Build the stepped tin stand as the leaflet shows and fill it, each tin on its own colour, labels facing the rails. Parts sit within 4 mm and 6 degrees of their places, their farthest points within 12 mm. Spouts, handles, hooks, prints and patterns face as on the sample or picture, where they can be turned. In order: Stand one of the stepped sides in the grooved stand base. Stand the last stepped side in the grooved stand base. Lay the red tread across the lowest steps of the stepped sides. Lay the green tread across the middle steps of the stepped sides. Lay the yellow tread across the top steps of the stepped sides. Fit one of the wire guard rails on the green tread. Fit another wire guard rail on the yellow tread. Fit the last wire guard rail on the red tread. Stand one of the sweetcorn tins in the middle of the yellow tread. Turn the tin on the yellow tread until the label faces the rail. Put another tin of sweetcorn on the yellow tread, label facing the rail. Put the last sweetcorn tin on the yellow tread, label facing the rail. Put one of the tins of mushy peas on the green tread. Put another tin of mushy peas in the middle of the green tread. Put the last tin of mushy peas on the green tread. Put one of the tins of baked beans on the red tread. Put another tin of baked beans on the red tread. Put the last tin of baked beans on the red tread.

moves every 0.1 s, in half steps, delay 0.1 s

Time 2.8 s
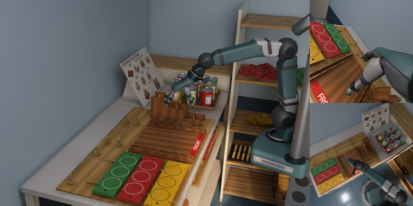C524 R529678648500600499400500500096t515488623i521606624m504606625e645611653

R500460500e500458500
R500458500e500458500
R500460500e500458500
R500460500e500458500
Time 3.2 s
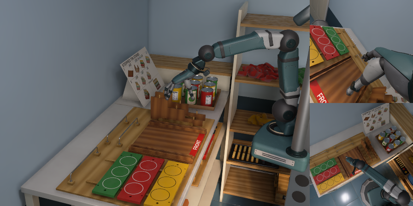C524 R529669648500600499400500500096t515488623i521606624m504606625e645602653

R500458500e500458500
R500458500e500458500
R500458500e500458500
R500460500e500458500
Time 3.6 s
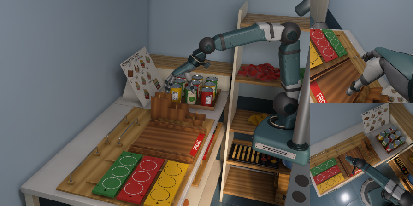C524 R529661648500600499400500500096t515488623i521606624m504606625e645593653

R499460502e500458500
R500458500e500458500
R500456500e500458500
R500458500e500458500
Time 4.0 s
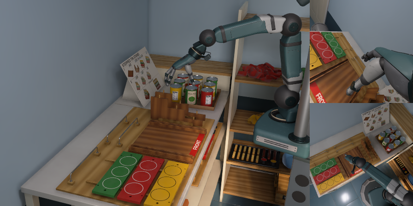C524 R529652648500600499400500500096t515488623i521606624m504606625e645584653

R502458501e500458500
R502460501e500458500
R500458500e500458500
R500456500e500458500
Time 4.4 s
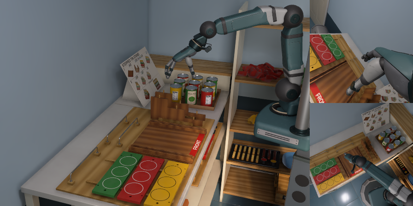C524 R529643648500600499400500500096t515488623i521606624m504606625e645575653

R500456500e500458500
R500458500e500458500
R500458500e500458500
R500458500e500458500
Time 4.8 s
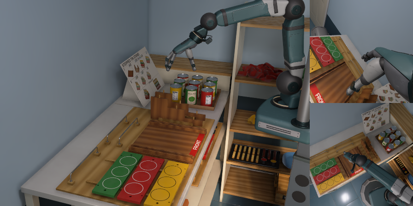C524 R529634648500600499400500500096t515488623i521606624m504606625e645566653

R500458500e500458500
R500460500e500458500
R500460500e500458500
R500460500e500458500
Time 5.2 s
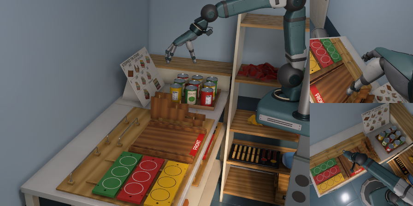C524 R529625648500600499400500500096t515488623i521606624m504606625e645558653

R500462500e500458500
R499470502e498458499
R499478502e498468499
R500486500e500482500
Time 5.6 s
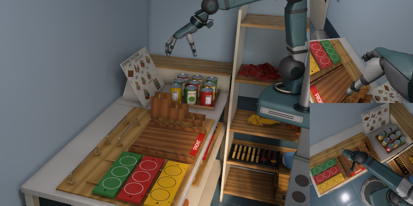C524 R529618648500600499400500500096t515488623i521606624m504606625e645549653

hold
hold
hold
R507498473500494500500
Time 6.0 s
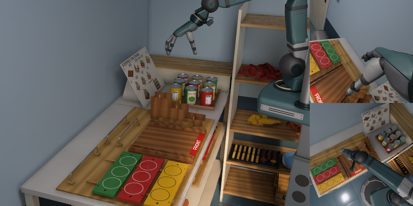C524 R529617648500600499400500500096t515488623i521606624m504606625e645549653

R514498441500486500500
R519498413500480500500
R521498396500476500500
R523500388500474500500
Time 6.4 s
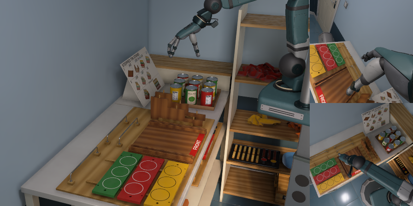C524 R532617632500600500401500486096t515488623i521606624m504606625e646549652

R522500390500476500500
R520498404498480499500
R516498424498484499500
R509500456
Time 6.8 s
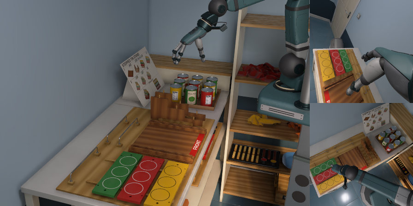C524 R536617613500600500404500472096t515488623i521606624m504606625e646549651

R505500483500496500500
hold
R502498496
hold
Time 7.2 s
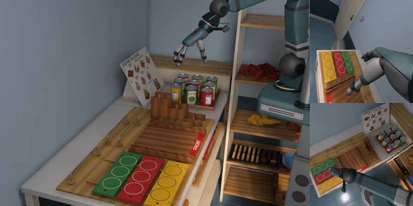C524 R536617611500600499405500470096t515488623i521606624m504606625e645549651

B500500497
B500500491
B500500483
B500500475
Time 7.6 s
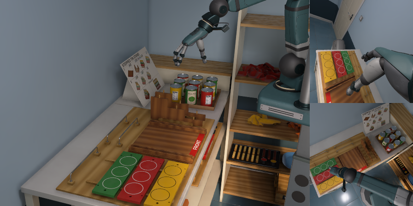C524 R536617614501600499404500472096t515488623i521606624m504606625e646549651

R499500502 B500500468
B500500463
R499500502 B500500457
B500500450
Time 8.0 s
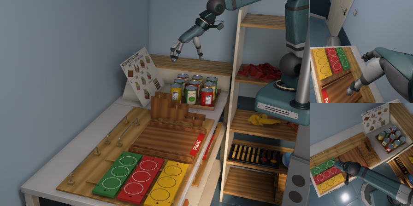C524 R533617628500600499402500482096t515488623i521606624m504606625e646549653

R501500503 B500500444
B500500439
B500500435
B500500430
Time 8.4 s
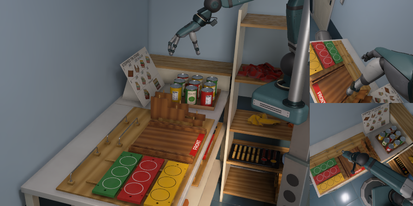C524 R532617652500600499400500500096t515488623i521606624m504606625e648549657

B500500426
B500500422
R501498503 B500500420
B500500417
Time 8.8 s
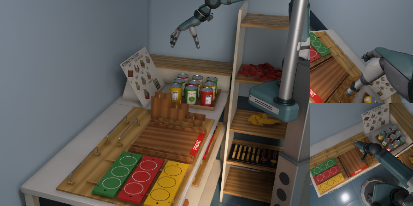C524 R537617682500600499403500522096t515488623i521606624m504606625e651549661

B500500415
B500500413
B500500412
B500500412
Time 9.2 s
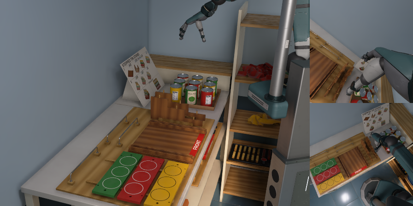C524 R550617713500600499411500546096t515488623i521606624m504606625e656549664

B500500412
B500500414
B500500415
B500500417
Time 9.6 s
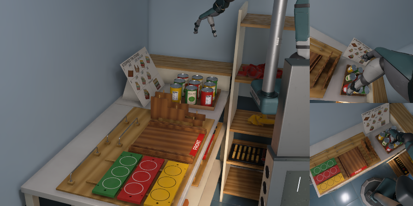C524 R571617741500600499426500567096t515488623i521606624m504606625e661549667

B500500419
B500500422
B500500427
R500500500 B500500431
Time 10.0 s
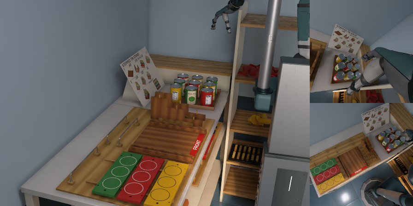C524 R596617760500600499443500582096t515488623i521606624m504606625e666549668

B500500435
B500500440
B500500446
B500500451
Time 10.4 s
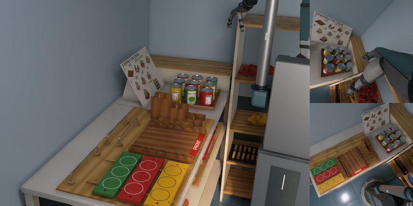C524 R617617771500600499458500591096t515488623i521606624m504606625e670549668

B500500457
R500500500 B500500464
B500500471
R498500499 B500500477
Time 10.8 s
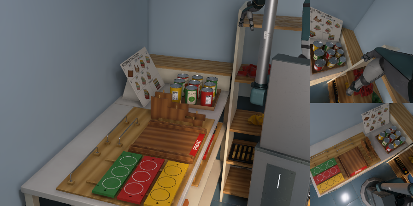C524 R631617776499600499469500595096t515488623i521606624m504606625e672549667

B500500484
B500500491
B498500498
B493500503
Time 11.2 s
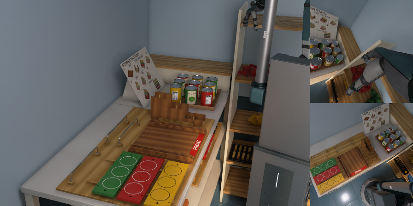C524 R635617777499600499472500596096t515488623i521606624m504606625e673549667

B484500506
B475500510
B466500513
B458499517
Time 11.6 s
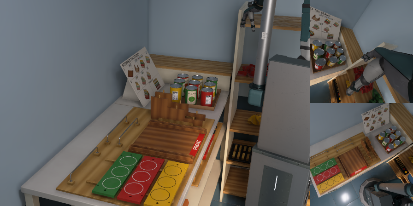C524 R627617768499600499469500595096t515488623i521606624m504606625e667549659

B450499519
B444499520
R498498495 B439499521
B435499524
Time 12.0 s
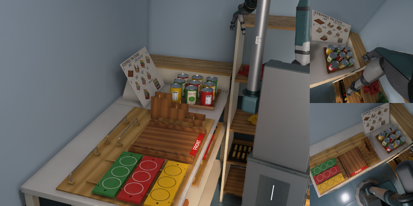C524 R607617746499600499464500593096t515488623i521606624m504606625e653549640

B431498526
B428498527
B427498526
B428498525
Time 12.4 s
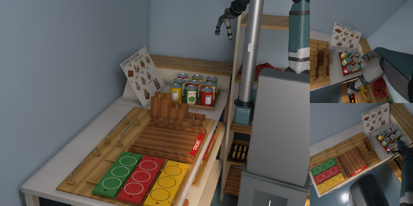C524 R582617716500600499456500590096t515488623i521606624m504606625e637549614

B430498525
B432498524
B436499522
B441499521
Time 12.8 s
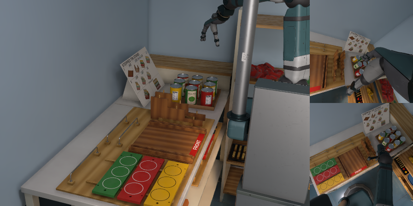C524 R562617686500600499450500587096t515488623i521606624m504606625e624549588

B447499519
B454499518
B462499514
B470499511
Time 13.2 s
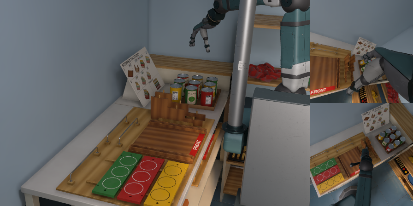C524 R548617663500600500446500584096t515488623i521606624m504606625e616549569

B478500507
B487500503
hold
hold
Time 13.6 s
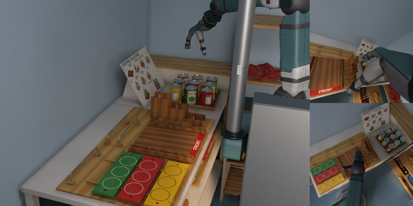C524 R545617656500600500445500583096t515488623i521606624m504606625e614549563

hold
R500500500
hold
hold
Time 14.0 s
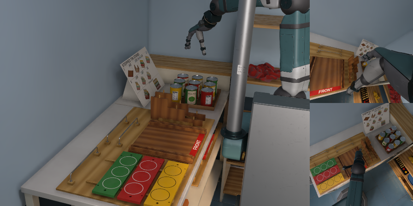C524 R545617657500600499444500583096t515488623i521606624m504606625e614549563

hold
R497522518500508506500t500509501i500491501m500491500
R492544536499516513500t500512501i500488501m500488500
R487566551499524517500t500514501i500487500m500488500
